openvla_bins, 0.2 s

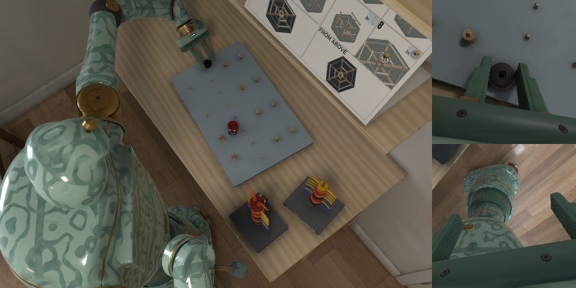R -24 283 860, 11 39 92, 10 91 -40, 110. L -33 -298 1380, 51 77 38, -80 59 -13, 31. Base. Camera 1187, -11 -38 -92

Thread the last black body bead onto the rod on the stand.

128 128 128 128 128 128 255 128 127 125 128 128 128 57 128 128 128
